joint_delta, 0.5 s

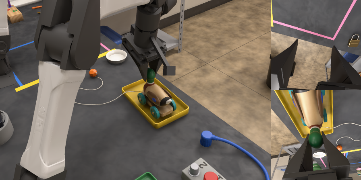R joints 30 32 68 74 77 -63, 423 -93 96, -2 24 -97, -100 -6 0, 26. L joints -15 19 76 83 89 -1, 370 382 147, 4 -1 -100, -25 97 -2, 75. Camera 109 -657 578, 33 70 -64, 89 -46 -4

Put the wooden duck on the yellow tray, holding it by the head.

R501499512488500498490
